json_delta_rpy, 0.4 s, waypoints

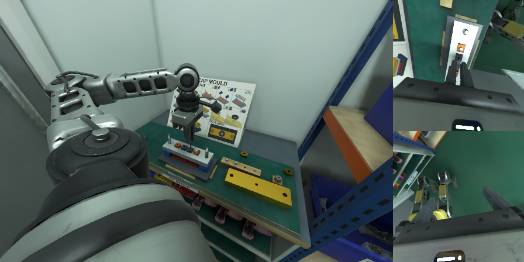R 200 -299 1053, 0 0 -100, 0 -100 0, 110. L 259 396 959, 0 0 -100, -87 -50 0, 10. Base. Head 58 35. Camera 87 75 1251, 43 69 -58, 85 -53 0

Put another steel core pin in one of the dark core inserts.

{"right": {"position": {"x": 0.0, "y": 0.0, "z": 0.1}}, "left": {"position": {"x": -0.2, "y": 0.0, "z": -9.0}, "grip": 0.00}, "head": {"pan": -0.1, "tilt": 0.0}}
